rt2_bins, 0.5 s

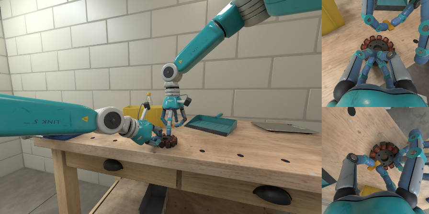R 495 -312 69, -4 -2 -100, 74 67 -4, 8, tips 0 -11 111, 85 0 117, 0 11 112, -89 0 115. L 508 -248 38, 24 -86 -46, -59 -51 63, 0, tips 0 7 122, 8 0 122, 0 -7 121, -8 0 120. Camera 156 -47 202, 85 -51 -12, -52 -86 0

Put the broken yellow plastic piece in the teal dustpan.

0 135 87 140 117 126 178 255 128 128 128 128 128 128 128 128 128 128 128 128 128 128 128 128 128 128 255 128 128 128 128 128 128 128 128 128 128 128 128
